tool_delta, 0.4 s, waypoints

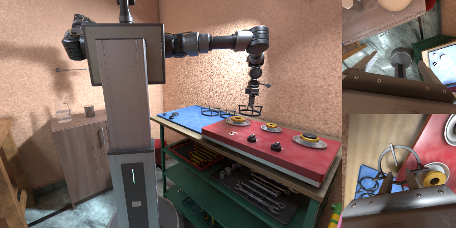R 526 271 1021, 0 100 0, -24 0 -97, 34. L -446 43 1375, 0 100 0, 100 0 9, 110. Base. Camera 436, -1 30 95, 100 2 0

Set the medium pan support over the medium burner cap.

R497498498500500500506 L500497501500500500500 B500500461
